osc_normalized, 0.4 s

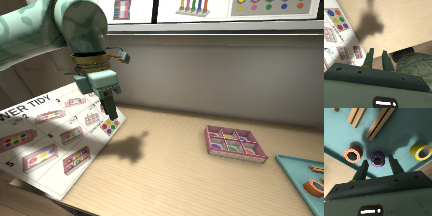R 414 -474 837, 1 0 -100, -62 -78 0, 58. L 440 213 1056, 1 -1 -100, -56 -83 0, 24. Base. Camera 225 18 1237, 82 17 -55, 21 -98 0

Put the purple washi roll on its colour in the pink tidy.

[0.005, 0.000, -0.002, 0.003, -0.011, 0.002, 0.48, 0.000, 0.000, 0.000, 0.000, 0.000, 0.000, 0.56, 0.000, 0.000, 0.000]
